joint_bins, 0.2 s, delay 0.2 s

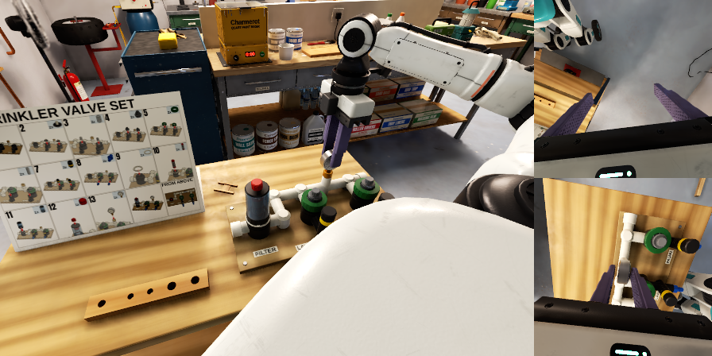R joints 92 101 -81 109 93 -100 -48, 306 -526 136, 1 0 -100, -83 55 0, 33. L joints 2 123 19 95 126 -105 15, 345 439 339, 0 0 -100, 0 100 0, 128. Torso joints 373. Base. Head -50 42. Camera 124 -64 489, 48 -57 -67, -77 -64 0

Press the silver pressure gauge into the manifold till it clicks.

131 126 136 127 131 117 130 66 128 128 128 128 128 128 128 255 128 128 128 128 128 128
